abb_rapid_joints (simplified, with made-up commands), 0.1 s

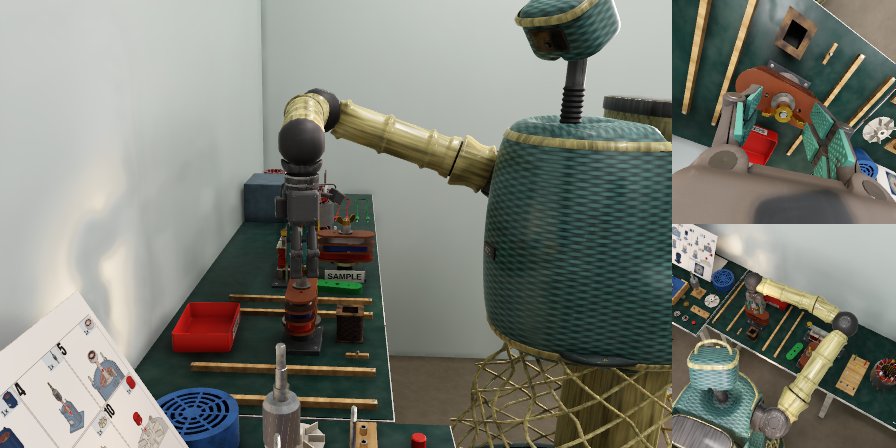R joints 108 19 85 106 107 86 -97, 619 120 166, 0 1 -100, -5 100 1, 64. Torso joints 471. Base. Camera 676 1158 534, -11 -96 -27, -99 11 2
MoveAbsJ [108.4,19.1,85.2,106.1,107.2,86.2,-97.4], v10, fine, tool0;
g_MoveTo 63.9;
Set_torso [471.5];
Set_base [0.0,0.0,0.0];

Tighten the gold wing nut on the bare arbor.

MoveAbsJ [106.8,19.1,87.1,106.2,105.6,88.1,-122.7], v80, fine, tool0;
Set_base [0.1,0.0,0.0];
